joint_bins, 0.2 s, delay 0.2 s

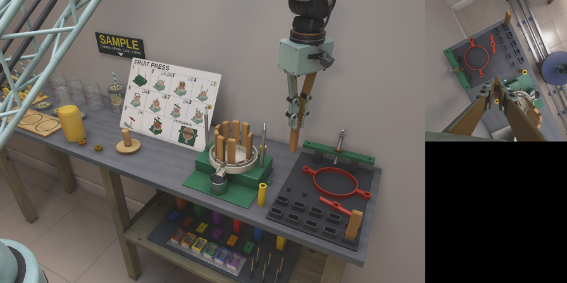R joints 26 41 85 -1 54 99, 806 -386 237, 0 -1 -100, -83 56 0, 11. Torso joints 152. Camera -55 -586 737, 72 41 -56, 48 -88 -2

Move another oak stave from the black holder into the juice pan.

118 123 138 129 123 160 13 128
